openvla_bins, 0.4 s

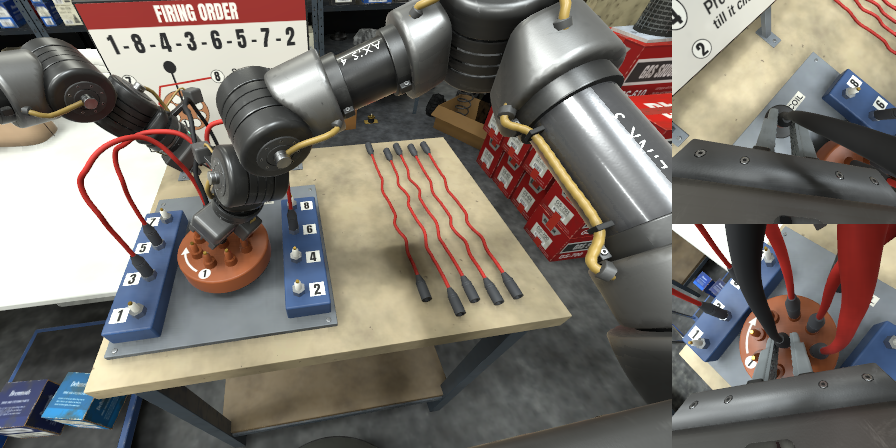R -202 14 530, -48 35 80, 52 -62 58, 18. L -236 -117 645, 45 29 84, 60 60 -53, 18. Base. Head -10 48. Camera 513, 0 -68 -74

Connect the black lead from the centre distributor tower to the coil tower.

129 125 124 128 129 128 77 127 125 125 129 127 128 77 128 128 128 128 128
